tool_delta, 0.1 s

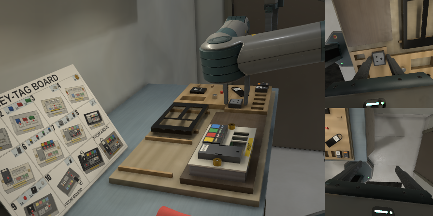R 467 253 1459, 0 100 0, 47 0 88, 128. L 233 412 1088, 0 100 0, -94 0 35, 58. Base. Camera 469, -3 36 93, 100 7 0

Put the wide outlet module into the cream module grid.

R500500500500500500500 L500501501500500500473 B500500500
